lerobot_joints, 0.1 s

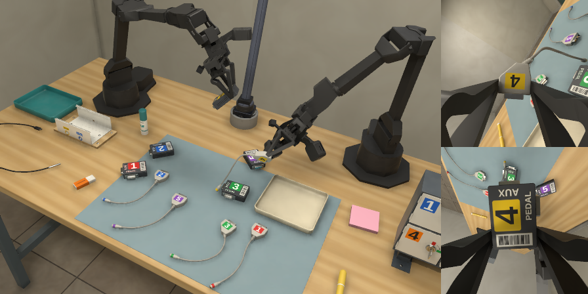R joints 62 19 57 11 71 -44, 289 39 293, 9 56 -82, -95 -19 -24, 49. L joints 65 -1 137 65 -52 80, 356 167 163, 92 -32 -22, -34 -41 -85, 39. Camera 1156 304 828, -74 -25 -62, -35 94 4
{"right_j1.pos": 62.0, "right_j2.pos": 19.4, "right_j3.pos": 56.7, "right_j4.pos": 11.0, "right_j5.pos": 71.2, "right_j6.pos": -43.9, "right_grip.pos": 74, "left_j1.pos": 65.5, "left_j2.pos": -0.7, "left_j3.pos": 137.4, "left_j4.pos": 64.6, "left_j5.pos": -51.5, "left_j6.pos": 80.3, "left_grip.pos": 59}

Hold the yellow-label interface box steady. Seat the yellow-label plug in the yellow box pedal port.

{"right_j1.pos": 62.4, "right_j2.pos": 17.2, "right_j3.pos": 58.7, "right_j4.pos": 14.0, "right_j5.pos": 68.0, "right_j6.pos": -51.4, "right_grip.pos": 59, "left_j1.pos": 66.9, "left_j2.pos": -0.1, "left_j3.pos": 138.8, "left_j4.pos": 58.2, "left_j5.pos": -54.5, "left_j6.pos": 79.9, "left_grip.pos": 44}
